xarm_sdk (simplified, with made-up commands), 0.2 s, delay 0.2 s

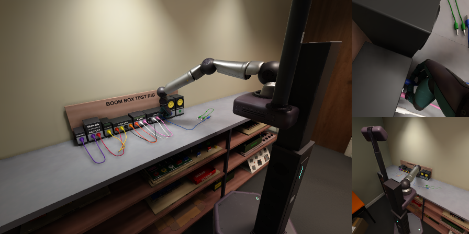R 695 261 29, 30 42 -86, -10 -88 -47, 0, tips 16 36 105, 19 57 107, 7 45 62, -10 44 55, -22 42 50. Base. Camera -317 828 515, 76 -53 -38, -58 -81 -3
arm.set_servo_cartesian([695.2, 260.5, 29.3, -151.4, -12.8, -13.3])
arm.set_gripper_position(0)
arm.move_thumb(16.2, 35.9, 105.4)
arm.move_index(18.7, 56.9, 107.0)
arm.move_middle(6.6, 44.9, 62.5)
arm.move_ring(-9.8, 43.8, 55.5)
arm.move_little(-21.9, 41.8, 50.4)
base.move(0.0, 0.0, 0.0)

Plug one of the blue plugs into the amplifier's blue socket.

arm.set_servo_cartesian([708.1, 258.9, 31.7, -151.5, -12.7, -14.7])
arm.move_thumb(22.8, 62.2, 86.6)
arm.move_index(24.6, 31.7, 87.1)
arm.move_middle(6.6, 44.9, 62.6)
arm.move_ring(-9.9, 43.8, 55.4)
arm.move_little(-22.2, 41.7, 50.6)
base.move(0.2, -0.1, 0.0)
